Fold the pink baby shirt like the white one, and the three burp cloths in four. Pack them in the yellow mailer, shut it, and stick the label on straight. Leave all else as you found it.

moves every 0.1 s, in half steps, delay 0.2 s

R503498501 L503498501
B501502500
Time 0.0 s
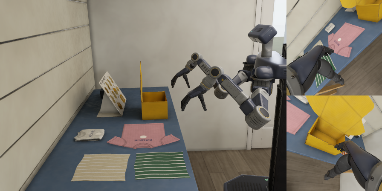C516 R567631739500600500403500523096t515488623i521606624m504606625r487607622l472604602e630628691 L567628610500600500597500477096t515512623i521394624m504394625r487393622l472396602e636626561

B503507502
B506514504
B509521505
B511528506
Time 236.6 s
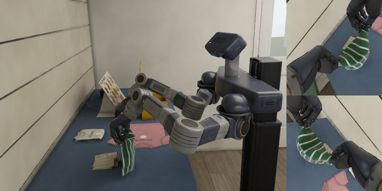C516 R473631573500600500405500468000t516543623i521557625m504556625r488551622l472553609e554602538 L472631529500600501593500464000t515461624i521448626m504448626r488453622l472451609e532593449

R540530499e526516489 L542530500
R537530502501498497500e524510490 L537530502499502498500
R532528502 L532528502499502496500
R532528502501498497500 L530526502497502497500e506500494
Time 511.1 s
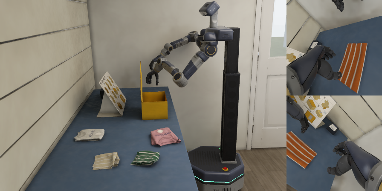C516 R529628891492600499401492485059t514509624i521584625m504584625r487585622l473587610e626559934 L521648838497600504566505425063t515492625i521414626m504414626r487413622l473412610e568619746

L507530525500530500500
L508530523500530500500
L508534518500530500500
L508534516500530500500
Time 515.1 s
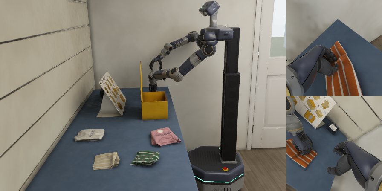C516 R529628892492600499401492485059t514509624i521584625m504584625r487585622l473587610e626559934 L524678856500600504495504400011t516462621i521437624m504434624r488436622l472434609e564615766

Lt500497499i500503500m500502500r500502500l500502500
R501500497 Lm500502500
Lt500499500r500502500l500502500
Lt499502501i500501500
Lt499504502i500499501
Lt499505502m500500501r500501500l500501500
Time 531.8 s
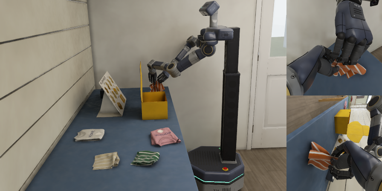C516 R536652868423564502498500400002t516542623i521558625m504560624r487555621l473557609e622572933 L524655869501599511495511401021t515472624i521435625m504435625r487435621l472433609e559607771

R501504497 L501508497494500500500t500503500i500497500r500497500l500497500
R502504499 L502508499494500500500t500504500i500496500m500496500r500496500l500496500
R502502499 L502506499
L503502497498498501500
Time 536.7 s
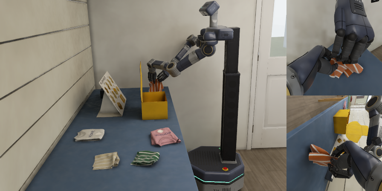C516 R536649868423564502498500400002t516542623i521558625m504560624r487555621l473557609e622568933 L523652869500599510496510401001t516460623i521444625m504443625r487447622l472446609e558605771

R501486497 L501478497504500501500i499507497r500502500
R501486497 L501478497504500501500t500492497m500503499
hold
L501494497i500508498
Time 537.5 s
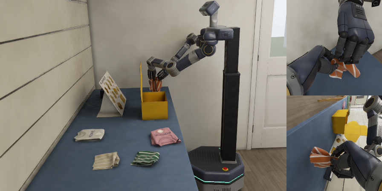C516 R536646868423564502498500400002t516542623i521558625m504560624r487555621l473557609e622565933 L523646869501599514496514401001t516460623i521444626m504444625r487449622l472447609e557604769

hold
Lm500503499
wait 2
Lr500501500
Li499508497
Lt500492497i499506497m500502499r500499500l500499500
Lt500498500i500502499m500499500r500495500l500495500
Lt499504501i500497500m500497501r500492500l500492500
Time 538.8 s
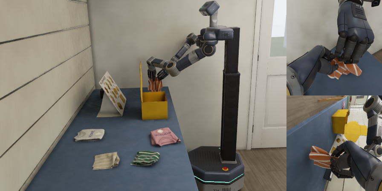C516 R536646868423564502498500400002t516542623i521558625m504560624r487555621l473557609e622565933 L523646869501599514496514401009t515465624i521441625m504441625r487441621l472440609e557604769

Li500497500m500497500
Lt500502500
Lt500501500i500498500m500498500r500498500l500498500
Lt500503500i500497500m500497500r500497500l501496500
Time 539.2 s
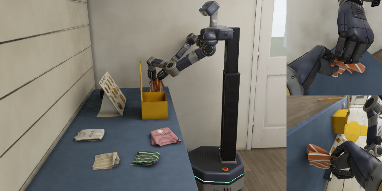C516 R536646868423564502498500400002t516542623i521558625m504560624r487555621l473557609e622565933 L523646869501599514496514401016t515469624i521438625m504438625r487438621l472436609e557604769

hold
Ll500498500
Lt500502500i500498500m500498500r500498500l500499500
Lt500503500i500497500m500497500r500497500l500497500
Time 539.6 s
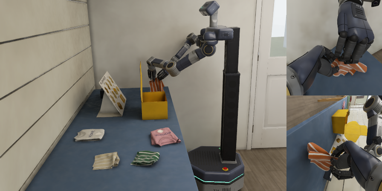C516 R536646868423564502498500400002t516542623i521558625m504560624r487555621l473557609e622565933 L523646869501599514496514401021t515471624i521435625m504435625r487435621l473432609e557604769

Li500497500
hold
Lt501502500i500498500m500498500r500498500l500498500
Lt501503500i500498500m500497500r500497500l500498500
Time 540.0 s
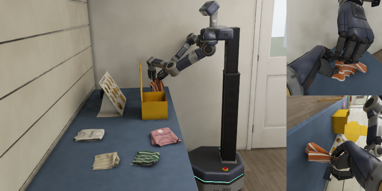C516 R536646868423564502498500400002t516542623i521558625m504560624r487555621l473557609e622565933 L523646869501599514496514401027t514474624i521432625m504432625r487432621l473430609e557604769

Li500498500m500498500l500498500
hold
hold
L499488498
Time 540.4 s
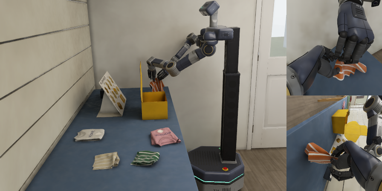C516 R536646868423564502498500400002t516542623i521558625m504560624r487555621l473557609e622565933 L523646869501599514496514401032t515477624i521430625m504430625r487429621l473428609e557604769

L497472499
L497462499
L497462497
L495462498
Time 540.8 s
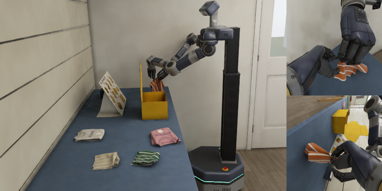C516 R536646868423564502498500400002t516542623i521558625m504560624r487555621l473557609e622565933 L522642869501599514496514401032t515477624i521430625m504430625r487429621l473427609e556602769

L495462498t500502500i500498500m500498500r501499500l500498500
L497468472499500504500r501498500
L499478437497498510500e494506439
L500486415498496511500t500503500i500497500m500497500r500497500l500497500e498514420
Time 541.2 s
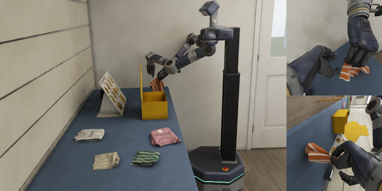C516 R536646869423564502498500400002t516542623i521558625m504560624r487555621l473557609e622565933 L521634867499599514496514401035t515478624i521428625m504428625r488428621l473426609e555600768

L499486411498494513500t500502500i500498500m500498500r500499500l500498500
L500486413496494514500t500505500i500496500m500495500r500496500l500495500
L500486415496496514500t500502500i500499500m500498500r500498500l500498500
R499494496 L499486416496496512500t500505500i500495500m500495500r500495500l500495500
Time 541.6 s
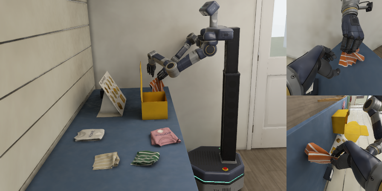C516 R536645868423564502498500400002t516542623i521558625m504560624r487555621l473557609e622565933 L520631848488599512499512401040t515481624i521425625m504425625r488425621l473423609e556604750

R495484491 L499486416496496512500t500501500i500498500m500499500r500498500l500499500e518506435
R494478487 L513498434496496518500t500505500i500495500m500496500r500496500l500496500
R494478487 L529512461496498525500t500501500i500499500m500499500r500499500l500499500
R492480488499500503500 L540518480496500527500t500505500i500496500m500496500r500496500l500496500
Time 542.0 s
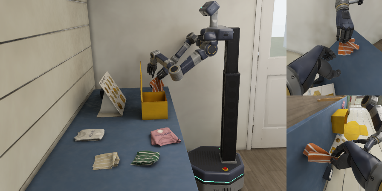C516 R535643867423564502498500400002t516542623i521558625m504560624r487555621l473557609e621563933 L520629832476597509501509400048t515484624i521422626m504422625r488421621l473419609e561607736

R492480490 L544520487499500528500t500501500i500499500m500499500r500499500l500499500
R492480490501500502500 L545522491500500530500t500504500i500496500m500496500r500496500l500496500
R492478490 L544522493498500530500t500501500i500499500m500499500r500499500l500499500
R490478489501500502500 L543522496497500528500t500504500i500496500m500496500r500495500l500496500
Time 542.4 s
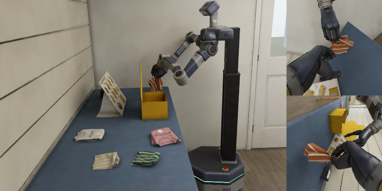C516 R533639865423563502498500400002t516542623i521558625m504560624r487555621l473557609e619561933 L528633828456590507499508400054t515488624i521419626m504419625r488418621l472416610e570615729

R490478489 L544524498499498528500t500501500i500499500m500499500r500499500l500499500
R492480490 L543526502499498528500t500505500i500496500m500496500r500496500l500496499
R492480490 L543524508497500528500t500501500i500499500m500499500r500499500l500499500
R492478488499500503500 L541524514498500530500t500505500i500496500m500496500r500496500l500496499e551534508
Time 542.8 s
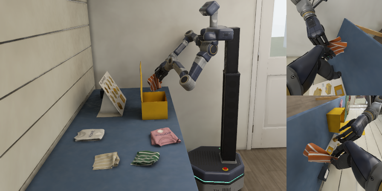C516 R531634863422563502498500400002t516542623i521558625m504560624r487555621l473557609e617557932 L536638828438578506499507400060t515491624i521416626m504416625r488415621l472413609e581625728

R492478490 L537524517498500530500t500501500i500499500m500499500r500499500l501500500e555534511
R492480490501500502500 L535522522499500528500t500504500i500496500m500495500r500496500l500497499e555532517
R492480488 L532522525499498528500t500501500i500499500m500498500r500499500l500498500e551528520
R495484491 L527520529498498530500t500504500i500496500m500496500r500496500l499495498e546526522
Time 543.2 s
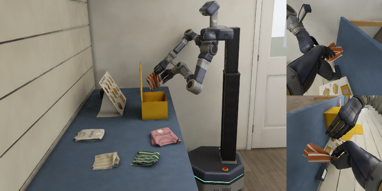C516 R528630861421562502498500400002t516542623i521558625m504560624r487555621l473557609e615555931 L544643832423563505498505400066t515494624i521413626m504412625r488412621l473411609e594633731

L524520532498500530500t500502500i500498500m500499500r500498500l500498499e541522526
L521518535498500530500t500505500i500495500m500496500r500495500l500496499
L517516538500500530500t500502500i500498500m500499500r500498500l501500500
L512514540500500530500t500504500i500496500m500496500r500496500l500497499
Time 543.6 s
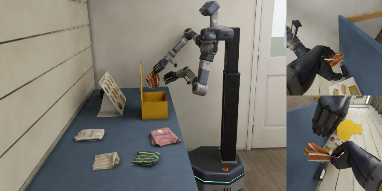C516 R528628860421562502498500400002t516542623i521558625m504560624r487555621l473557609e614553930 L548647839410544503498503400074t515497624i521409626m504409625r488408621l472406607e603638736

L507512540498500530500t500502500i500499500m500498500r500498500l500498499
L502510542498500530500t500504500i500496500m500496500r500496500l499495498
L497508541500500530500t500502500i500498500m500498500r500498500l500498499
L493508536500500530500t500503500i500496500m500496500r500497500l500497499e609506570
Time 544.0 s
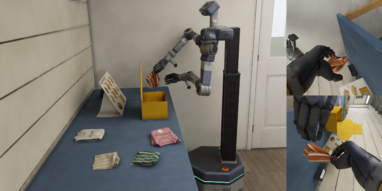C516 R527628860421562502498500400002t516542623i521558625m504560624r487555621l473557609e614553930 L550649849403524503498501400081t515501624i521405626m504405625r488404622l472404607e614642746

L491508535499500528500i500498500e591496572
L491504529499500522500
hold
L497498499
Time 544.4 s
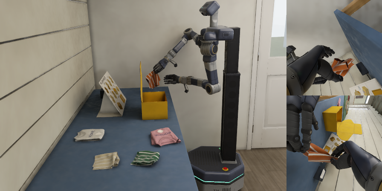C516 R528628860421562502498500400002t516542623i521558625m504560624r487555621l473557609e614553930 L548650857400506502498500400087t515504624i521402626m504402625r488402622l472402606e631642758

hold
hold
hold
hold
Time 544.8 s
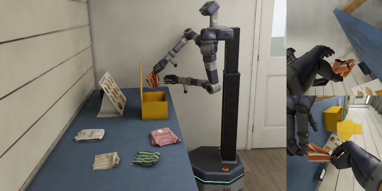C516 R527628860421562502498500400002t516542623i521558625m504560624r487555621l473557609e614553930 L547650857400504502498500400088t515504624i521402626m504402625r488402622l473402606e633641761

hold
hold
hold
hold
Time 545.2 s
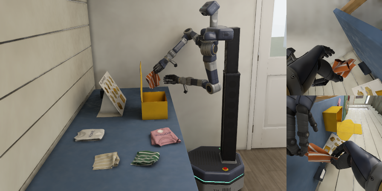C516 R528628860421562502498500400002t516542623i521558625m504560624r487555621l473557609e614553930 L548650858400504502498500400088t515504624i521402626m504402625r488402622l473402606e633641761

L501498496
hold
hold
hold
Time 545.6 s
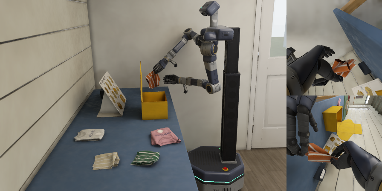C516 R528628860421562502498500400002t516542623i521558625m504560624r487555621l473557609e614553930 L547650857400504502498500400088t515504624i521402626m504402625r488402622l473402606e632642760

hold
hold
hold
hold
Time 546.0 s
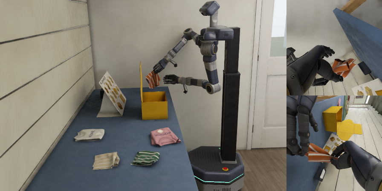C516 R528628860421562502498500400002t516542623i521558625m504560624r487555621l473557609e614553930 L547650857400504502498500400088t515504624i521402626m504402625r488402622l473402606e632642760

hold
hold
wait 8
R501488497 L496486501501502508500t500499500i500502500m500501500r500501500l499500500
R501480497 L492478503501502515500t501495501i500501500
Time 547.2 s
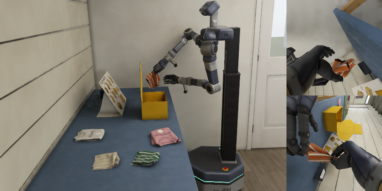C516 R528628860421562502498500400002t516542623i521558625m504560624r487555621l473557609e614553930 L547650857400504502498500400088t515504624i521402626m504402625r488402622l473402606e632642760

Re504496501 L494484500499502511500t500499500i500501500
R501494497 Ll500499499
hold
Re506510504 Lt500501500l500498499
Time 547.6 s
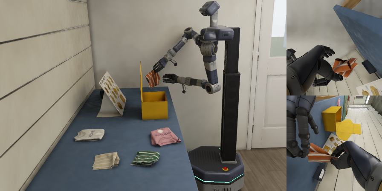C516 R527626860421562502498500400002t516542623i521558625m504560624r487555621l473557609e615551930 L546647858400497504496500400085t515502625i521403626m504402625r488402622l472404607e632642761

hold
hold
R503494497e503504501 L499494498501500504500t500498500r500501500l500498499
R503486497 L494482500501502510500t500493501i500502500m500502500
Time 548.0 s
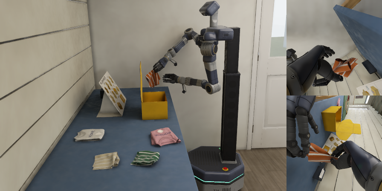C516 R527625860421562502498500400002t516542623i521558625m504560624r487555621l473557609e616553930 L546647858400497504496500400086t515504624i521403626m504402625r488402622l473404607e632642761

R501482497 L492478503500502513500t500499500i500499500m500501500r500501500
L496486501501502508500t500495500i500502500m500502500
Re503506503 Lt500503499i500500499m500501500
Li500501500
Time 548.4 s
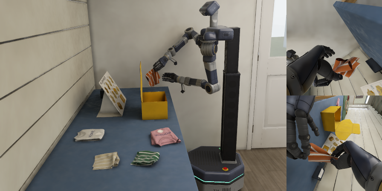C516 R527623860421562502498500400002t516542623i521558625m504560624r487555621l473557609e616552930 L545644859401490505495500400081t515500625i521403626m504404625r488403622l473405607e631642762

hold
Re506510504 Lt501500500i500501500m500501500r500502500l499499500
R501490497 L497488499500500506500t500499500
R503482497 L490478501501502515500m500502500r500502500
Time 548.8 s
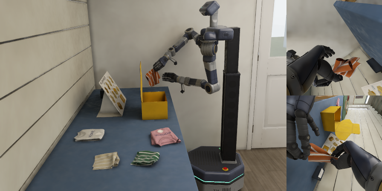C516 R527623860421562502498500400002t516542623i521558625m504560624r487555621l473557609e617553931 L544644859401490505495500400082t515502624i521405626m504405625r488404622l473405607e631642761

R503484497 L481480500502502512500t500499500i500501500m500501500
L472488499t500499500m500501500r500501500l500501500
L468490500
L466492501t500499500i500501500m500501500r500501500
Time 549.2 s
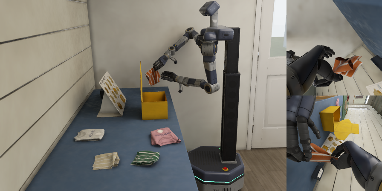C516 R528621860421562502498500400002t516542623i521558625m504560624r487555621l473557609e618551931 L540640859402483506494500400079t515500624i521406625m504406625r488406621l472405607e630642764

L468492500l501502501
L468492498t500499500i500501500m500501500r500501500l500501501
L468492498m500501500l501502501
L468492498l500499500
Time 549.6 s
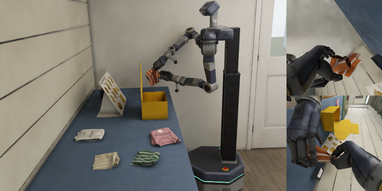C516 R528621860421562502498500400002t516542623i521558625m504560624r487555621l473557609e618551931 L533639860402483506494500400078t515500624i521407625m504407625r488406621l473406607e629641768

L480494498l500499500
hold
hold
Lt500497500i500503500m500503500r500503500l500501501
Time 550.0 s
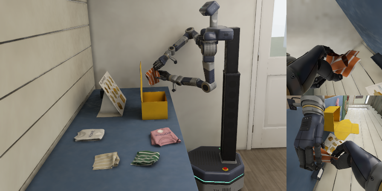C516 R527621860421562502498500400002t516542623i521558625m504560624r487555621l473557609e618551931 L528638860402483506494500400077t515499624i521407625m504407625r488407621l473406607e626641771

L501498497t500495500i500502500m500501500l500502501
Lt500498500m500502500r500502500l500501500
Li500501500l500501500
Lt500498500i500503500m500503500r500503500l500503501
Lt500496500i500502500m500501500
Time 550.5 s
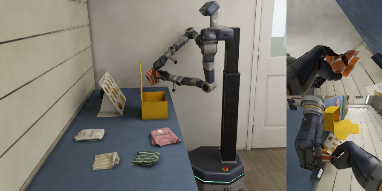C516 R528621860421562502498500400002t516542623i521558625m504560624r487555621l473557609e618551931 L528638860402483506494500400071t515496624i521409625m504409625r488409621l473409608e626641771

Lt500498500i500502500m500502500r500502500l499499500
Lt500496500i500502500r500501500
Li500503500m500502500r500503500l499499500
Lt500497500i500501500m500501500l500502500
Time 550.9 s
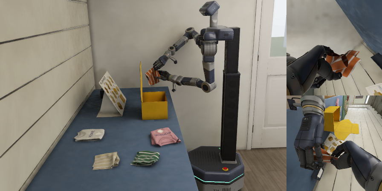C516 R528621860421562502498500400002t516542623i521558625m504560624r487555621l473557609e618551931 L528638860402483506494500400065t515492624i521413625m504412625r488412621l472411609e626641771

Lt500493500i500504500m500503500r500506500l500506500
Lt500499500i500501500m500501500r500503500l500503500
Lt500495500i500503500m500502500r500504500l500503499
Lt500501500i500503500m500504500r500501500l500500499
Lt500496500m500501500r500503500l500502500
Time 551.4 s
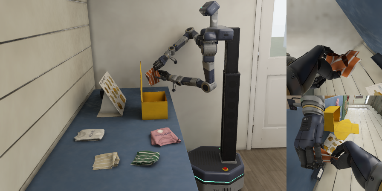C516 R528621860421562502498500400002t516542623i521558625m504560624r487555621l473557609e618551931 L528638860402483506494500400058t515488624i521416625m504414625r488417621l472416610e626641771

Lt500501500m500502500r500499500l500499500
Lt500498500i500502500m500503500r500502500l500502500
Lm500501500r500503500l500504500
Lt500493500i500504500m500502500r500504500
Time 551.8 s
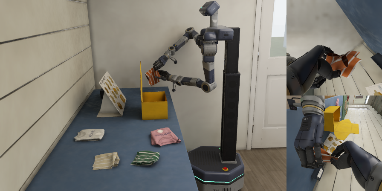C516 R528621860421562502498500400002t516542623i521558625m504560624r487555621l473557609e618551931 L528638860402483506494500400053t515486624i521419625m504417625r488419621l473417609e626641771

Lt499500500i500501500l500501500
Lt500496500i500503500m500503500r500503500l500503500
Lt500501500i500503500m500505500r500501500l500501500
Lt500497500i500502500m500501500r500503500l500503500
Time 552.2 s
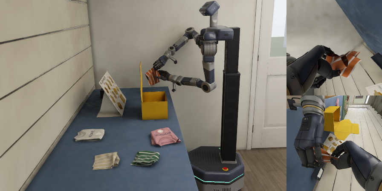C516 R528621860421562502498500400002t516542623i521558625m504560624r487555621l473557609e618551931 L528638860402483506494500400048t515483624i521421625m504419625r488423622l472421609e626641771

Lt500491499i500504500m500502500r500503500l500503500
Lt501486498i500507499m500502499
Lt501487498i500507499m500504499r500503500l500503500
Lt501491498i500506499m500505499r499504500l500503500
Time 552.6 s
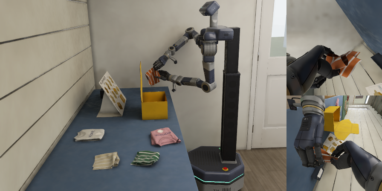C516 R528621860421562502498500400002t516542623i521558625m504560624r487555621l473557609e618551931 L528638860402483506494500400039t515477624i521425625m504422625r488426622l472424609e626641771

Lt500494499i500505500m500505500r499504500l500504500
Lt500496499i500504500m500504500r500504500l500504500
Lt500496500i500504500m500503500r500504500l500504500
Li500504500m500503500r500504500l500504500
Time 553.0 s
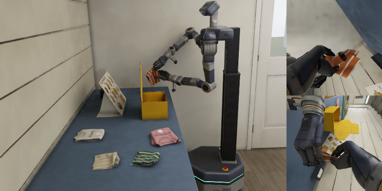C516 R528621860421562502498500400002t516542623i521558625m504560624r487555621l473557609e618551931 L528638860402483506494500400019t516465622i521434625m504428625r487431622l472429609e626641771

Lt500497500m500503500r500503500
Lt500497499i500503499m500503500r500503500l500503500
Lt500496499i500503499m500504500r500503500l500503500
Li500503499r500503500l500503500
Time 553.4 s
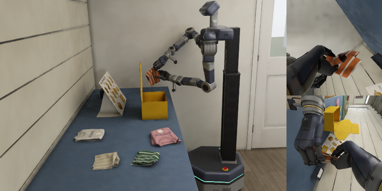C516 R528621860421562502498500400002t516542623i521558625m504560624r487555621l473557609e618551931 L528638860402483506494500400012t516462622i521438624m504432624r487435622l472433609e626641771

hold
Lt500498500i500502500m500502500r500502500l500502500
hold
Lt500498500i500502500r500502500l500502500
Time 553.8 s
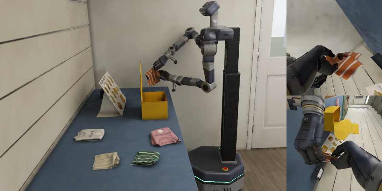C516 R528621860421562502498500400002t516542623i521558625m504560624r487555621l473557609e618551931 L528638860402483506494500400006t516459621i521440624m504435624r487438622l472436609e626641771

Lt500497500i500503500m500502500r500502500
Ll500502500
Lt500497499i500503499m500502499r500502500l500502500
Lt500496499i500504499m500502500r500503500l500503500
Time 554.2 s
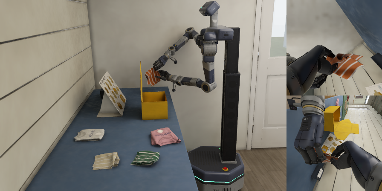C516 R528621860421562502498500400002t516542623i521558625m504560624r487555621l473557609e618551931 L528638860402483506494500400004t516458622i521441624m504437625r487440622l472438609e626641771

hold
hold
Lt500495499i499505499m500502500
Lt500495498r500502500l500501500
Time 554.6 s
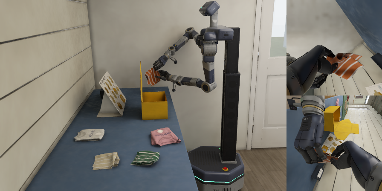C516 R528621860421562502498500400002t516542623i521558625m504560624r487555621l473557609e618551931 L528638860402483506494500400002t516458622i521441625m504439625r487442622l472441609e626641771

Lt500494498
Li500506498m500502499l501502500
hold
hold
